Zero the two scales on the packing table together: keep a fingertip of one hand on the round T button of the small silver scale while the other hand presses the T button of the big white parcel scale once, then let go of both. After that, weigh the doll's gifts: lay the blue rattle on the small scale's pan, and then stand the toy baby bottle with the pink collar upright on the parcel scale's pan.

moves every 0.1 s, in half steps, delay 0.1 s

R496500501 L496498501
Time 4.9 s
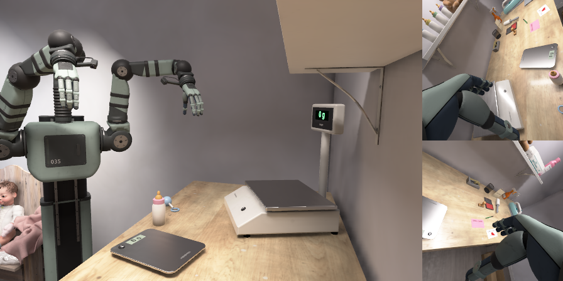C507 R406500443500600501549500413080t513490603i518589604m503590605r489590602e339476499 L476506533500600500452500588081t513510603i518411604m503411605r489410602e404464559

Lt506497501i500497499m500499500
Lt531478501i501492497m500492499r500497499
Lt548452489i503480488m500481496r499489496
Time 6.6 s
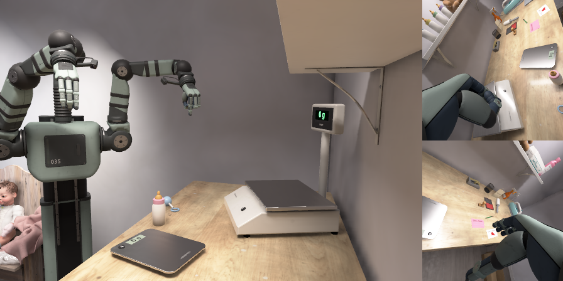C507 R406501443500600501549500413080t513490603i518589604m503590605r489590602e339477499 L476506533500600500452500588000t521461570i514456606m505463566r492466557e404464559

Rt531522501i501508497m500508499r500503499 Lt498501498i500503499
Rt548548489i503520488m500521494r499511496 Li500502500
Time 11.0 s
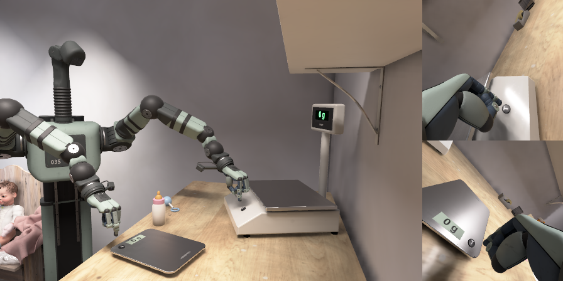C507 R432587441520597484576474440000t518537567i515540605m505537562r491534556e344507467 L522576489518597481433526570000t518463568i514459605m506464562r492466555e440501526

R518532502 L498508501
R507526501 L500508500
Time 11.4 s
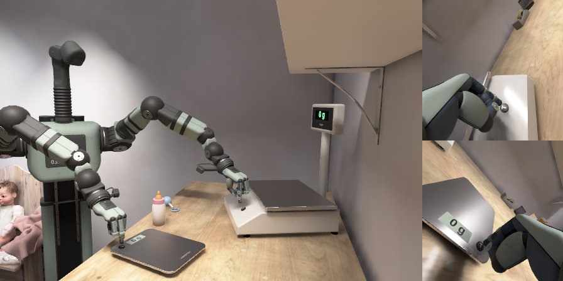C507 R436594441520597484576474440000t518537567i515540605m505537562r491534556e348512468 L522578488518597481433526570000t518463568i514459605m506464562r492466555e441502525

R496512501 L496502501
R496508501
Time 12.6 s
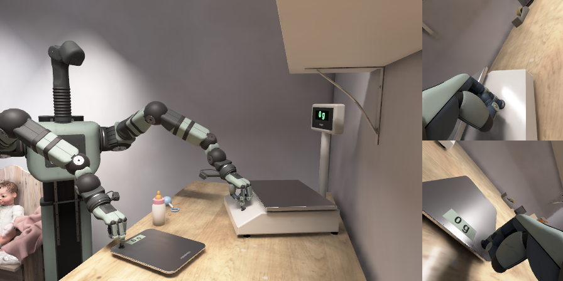C507 R436595441521596484575473440000t518537567i514541605m505537562r491534556e349514468 L525583488518596481433527570000t518463568i515461604m506464562r492466555e444507526

L461460509503504501500
L438460523504516500500
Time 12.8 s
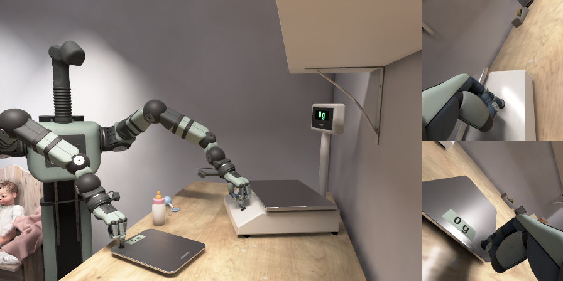C507 R436595441521596484575473440000t518537567i515539604m505537562r491534556e349514468 L523580489518597481433526570000t518463568i514460605m506464562r492466555e443505526

R494506502 L422478542508526503500
R494492502 L416492555510530503500
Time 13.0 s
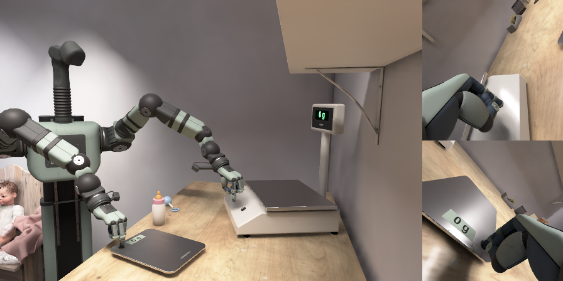C507 R436595441521596484576473440000t518537567i514540604m505537562r491534556e349514468 L515577492516597482439524575000t518463568i514460605m506464562r492466555e439500526

R493474503 L416498559510532503500
R483458507 L416500559510532504500
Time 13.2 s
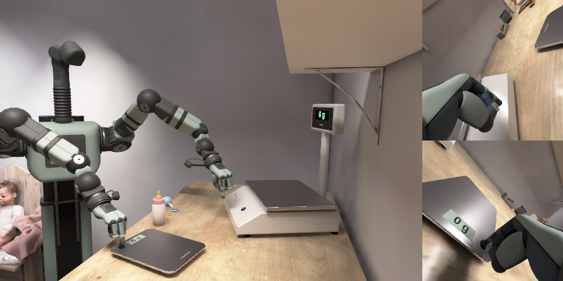C507 R435594441520597484576474440000t518537567i514540605m505537562r491534556e349513468 L506577498514598484447521582000t518463568i514460605m506464562r492466555e437496527

R472454516 L416500559509532505500e496484512
R461456522 L414500560509532505500
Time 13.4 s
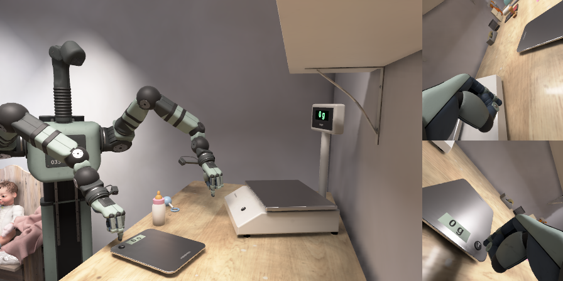C507 R434590442520597484576474440000t518537567i514540605m505537562r491534556e347510468 L498577505510598486457517589000t518463568i514460605m506464562r492466555e436493529

R456460524 L414502560510532504500e500476526
R454464525e465464494 L416504559510532504500e501468540
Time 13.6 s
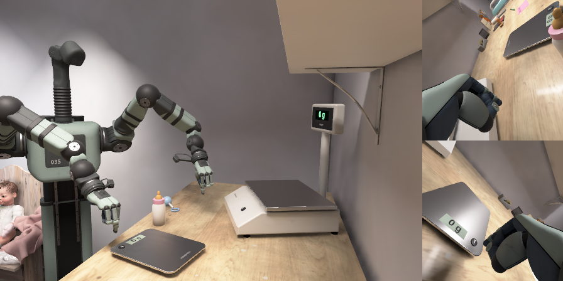C507 R429585444520597484576474440000t518537567i514540605m505537562r491534556e344505468 L488577511508599488468514594000t518463568i514460605m506464562r492466555e435491531

R454464525 L417506561509532505500e501466551
R458466525 L417506561509532505500e499474541
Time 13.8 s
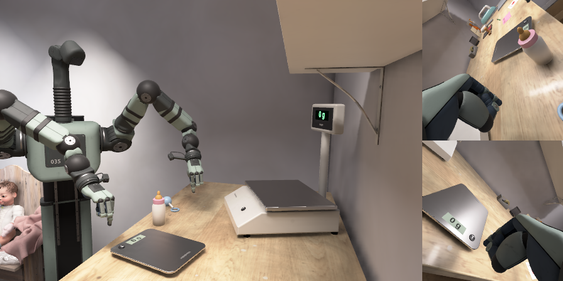C507 R425581447521597484576474440000t518537567i514540605m505537562r491534556e340500468 L480578517506599490479511597000t518463568i514460605m506464562r492466555e435487535

R461468522 L417506561510532503500e494474535
R466472518 L417506561510532504500e493474535
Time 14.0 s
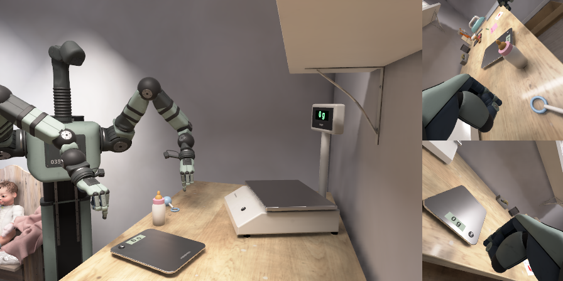C507 R421578450521597484576474440000t518537567i514540605m505537562r491534556e336496468 L471579524504600493490507599000t518463568i514460605m506464562r492466555e435484540

R472478516 L418506559510530504500
R482488509 L428506552508526503500
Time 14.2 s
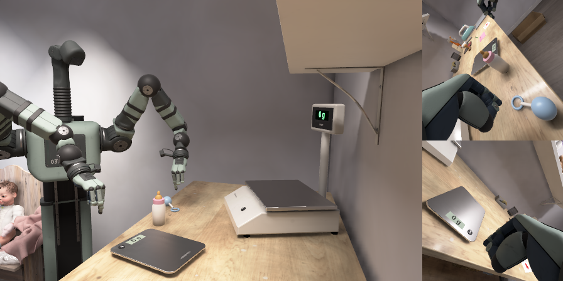C507 R417575451521597484576474440000t518537567i514540605m505537562r491534556e333493469 L462580530502600496501504600000t518463568i514460605m506464562r492466555e434480544

R493496503 L441506541506522504500
L467504524505514502500
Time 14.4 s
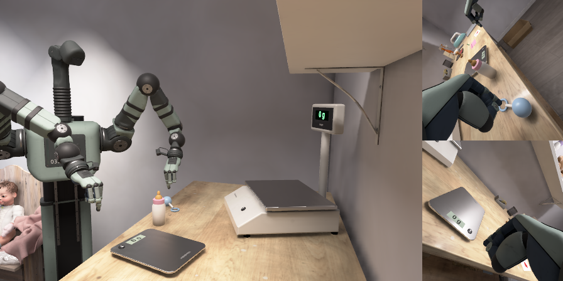C507 R416574452521597484576474440000t518537567i514540605m505537562r491534556e331491469 L455580536501600498510502599000t518463568i514460605m506464562r492466555e433479546

L488500509
hold
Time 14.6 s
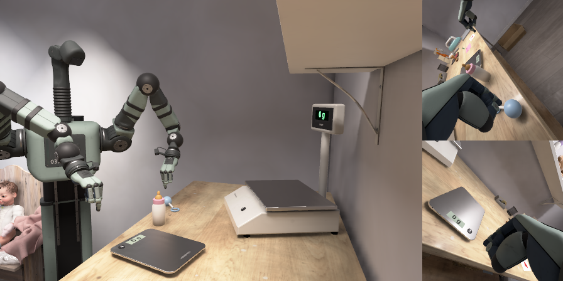C507 R416574452520597484576474440000t518537567i514540605m505537562r491534556e331491469 L452581537501600500515500599000t518463568i514460605m506464562r492466555e433479546

hold
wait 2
R496498501 L496498501
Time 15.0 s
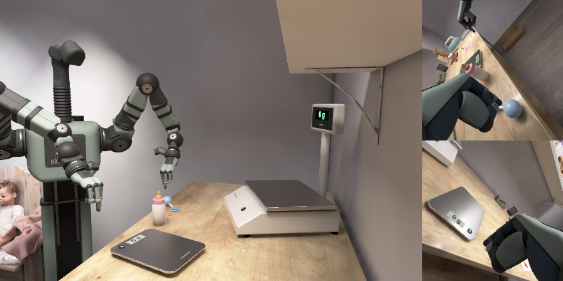C507 R416574452520597484576474440000t518537567i514540605m505537562r491534556e331491469 L452581537500600500515500599000t518463568i514460605m506464562r492466555e432479546

L497498503
R496498501
hold
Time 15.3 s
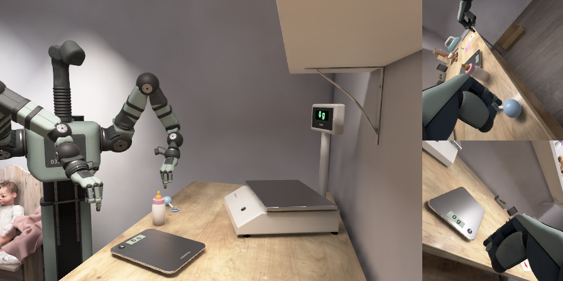C507 R416574452520597484576474440000t518537567i514540605m505537562r491534556e331491469 L452581538500600500515500599000t518463568i514460605m506464562r492466555e432479546

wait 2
Lt500500506i499493502m499500504
Lt498507524i500477504m499497519
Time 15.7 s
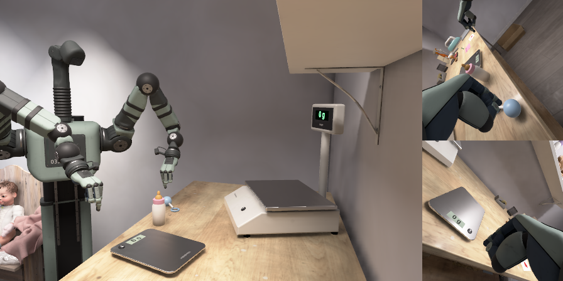C507 R416574452520597484576474440000t518537567i514540605m505537562r491534556e331491469 L452581538500600500515500599000t518463568i514459605m506464562r492466555e432479546

Lt496528535i502465502m499478535
Lt496543528i504462498m500458536
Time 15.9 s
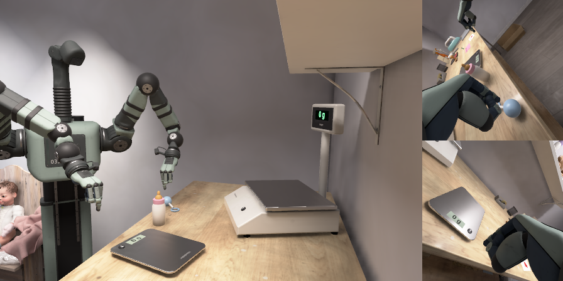C507 R416574452520597484576474440000t518537567i514540605m505537562r491534556e331491469 L452581538500600500515500599000t516465584i514445608m505463575r492466555e432479546

Lt497538512i505472496m500458523
Lt499524500i504484496m501470506
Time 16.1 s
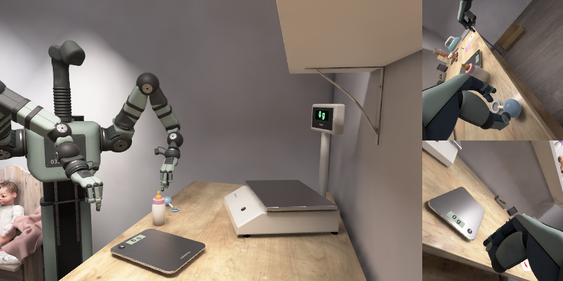C507 R416574452520597484576474440000t518537567i514540605m505537562r491534556e331491469 L452581538500600500515500599054t513495605i516422607m504435603r492466555e432479546

Lm501483500
hold
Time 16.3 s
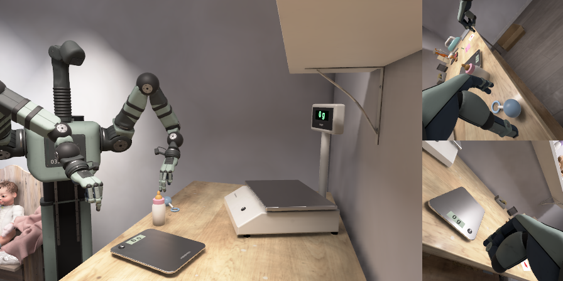C507 R416574452520597484576474440000t518537567i514540605m505537562r491534556e331491469 L452581538500600500515500599081t513508604i519413605m505417605r492466555e432479546

hold
hold
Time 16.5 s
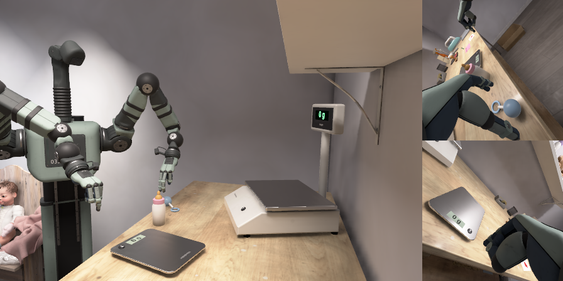C507 R416574452520597484576474440000t518537567i514540605m505537562r491534556e331491469 L452581538500600500515500599081t513510603i519411604m505411605r492466555e432479546

hold
L498520494t500498501i500507501m500504500
L500540489t500494501i500511501m500507500
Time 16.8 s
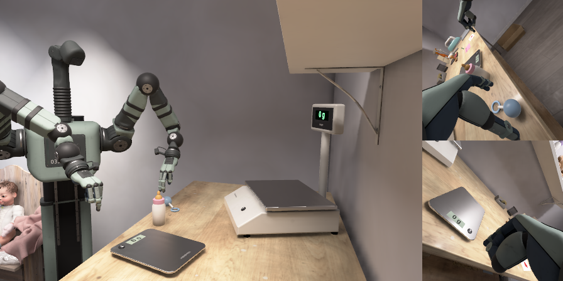C507 R416574452520597484576474440000t518537567i514540605m505537562r491534556e331491469 L452581538500600500515500599081t513510603i520411604m505411605r492466555e432479546

L501546493t500491501i500512501m500510500
L500544496t500489500i500506500m500510500
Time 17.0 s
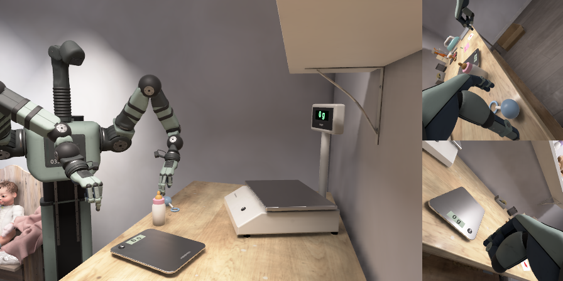C507 R416574452520597484576474440000t518537567i514540605m505537562r491534556e331491469 L452585536500600500515500599079t513508604i519418605m505415605r492466555e436482545

L499542496t500491500i500505500m500505500
L496536500t500494499m500505500
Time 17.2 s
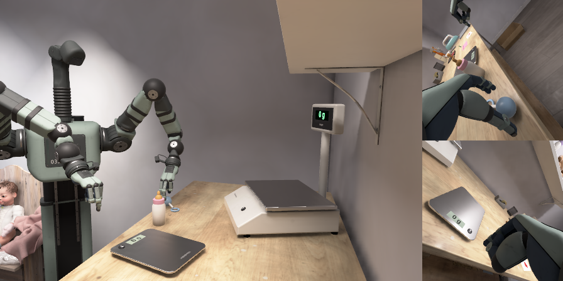C507 R416574452520597484576474440000t518537567i514540605m505537562r491534556e331491469 L453590536500600500515500599066t513502606i519424605m505421605r492466555e440485544

L496520501t500504499m500502500
Lt500497500i500505500m500507500r500500499
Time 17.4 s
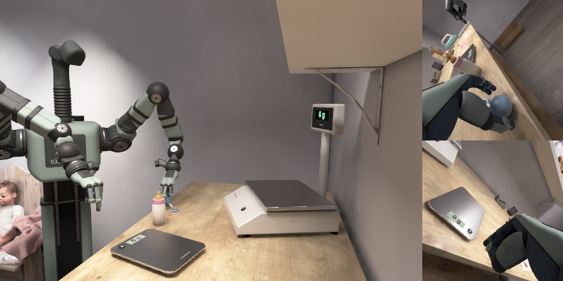C507 R416574452520597484576474440000t518537567i514540605m505537562r491534556e331491469 L453595536500600500514500599059t513496605i519426605m505424605r492466555e443488544

Lt500498500i500501500m500502500r500500501
Lt500496500i500501500m500501500r500499500
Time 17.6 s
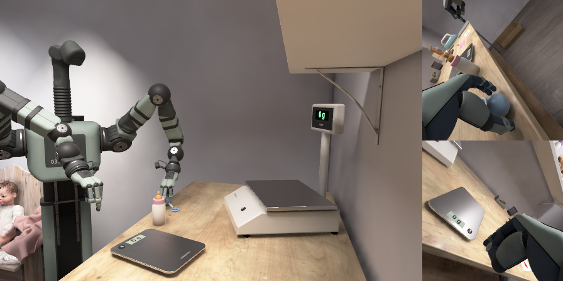C507 R416574452520597484576474440000t518537567i514540605m505537562r491534556e331491469 L453596536500600500515500599058t513498605i519428605m505426605r492466555e444489544

Lt500491500i500505500m500504500r500500498
Lt500499500i500504500m500504500r501500500
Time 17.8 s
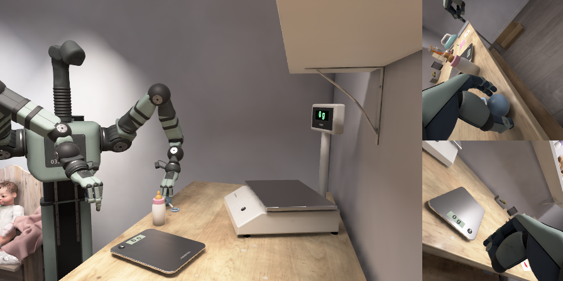C507 R416574452520597484576474440000t518537567i514540605m505537562r491534556e331491469 L453595536500600500514500599054t513495605i519429605m505428605r492466556e444489544

Lt500498500i500506500m500506500r500500501
Lt500496499i501507500m500508500
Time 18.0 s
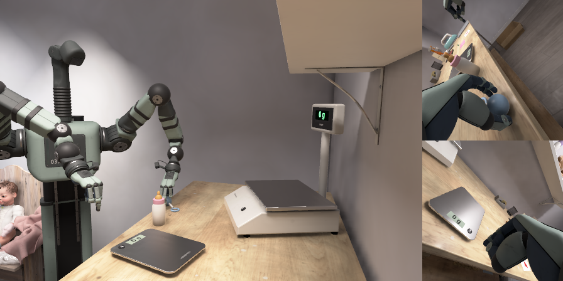C507 R416574452520597484576474440000t518537567i514540605m505537562r491534556e331491469 L453595536500600500514500599047t513491605i519432605m505431605r492466554e444489544

Lt500492500i501505500m500510500
Lt500490500i500505500m500505500
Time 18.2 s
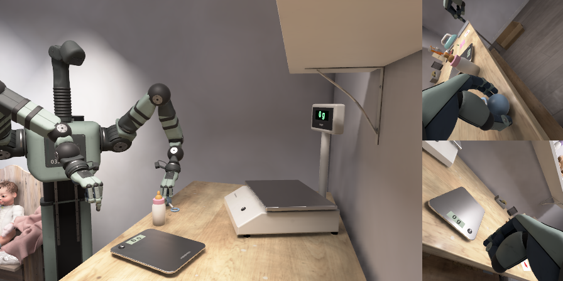C507 R416574452520597484576474440000t518537567i514540605m505537562r491534556e331491469 L453595536500600500514500599043t513490605i520436605m505435605r492466556e444489544

Lt500497500m500501500
Lt500494499i499503500m500503499r500500499
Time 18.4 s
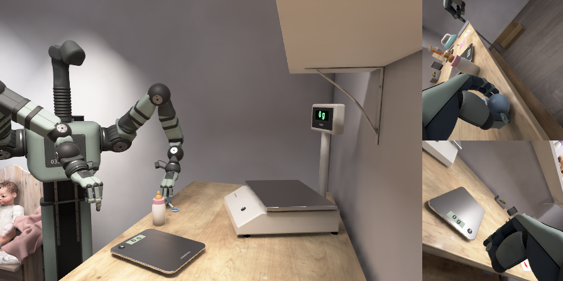C507 R416574452520597484576474440000t518537567i514540605m505537562r491534556e331491469 L453595536500600500514500599036t513487605i520438605m505438606r492466556e444489544

Lt500488498i499506499m500507498r500500497
Lt500489498i499505499
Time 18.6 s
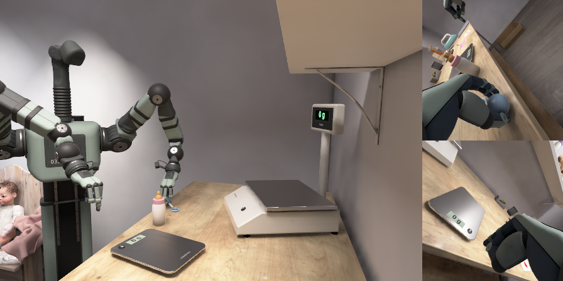C507 R416574452520597484576474440000t518537567i514540605m505537562r491534556e331491469 L453595536500600500514500599036t513487605i520439606m505438606r492466556e444489544

Lt501487498i500507499m500509498r500500498
Lr500500498
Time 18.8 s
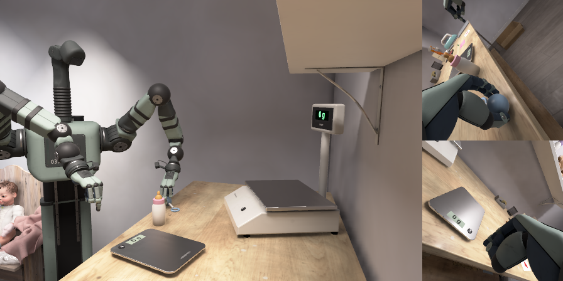C507 R416574452520597484576474440000t518537567i514540605m505537562r491534556e331491469 L453595536500600500514500599034t513486605i520440605m505438605r492466553e444489544

Lr500500498
Lr500500498
L498494501
L497464499r500500498
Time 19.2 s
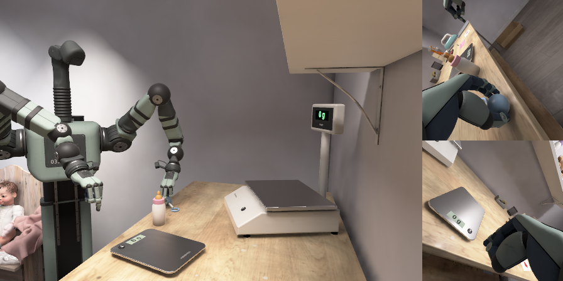C507 R416574452520597484576474440000t518537567i514540605m505537562r491534556e331491469 L453595536500600500514500599034t513486605i520440606m505439606r492466551e444489544

L498428494
L497406486e422442492
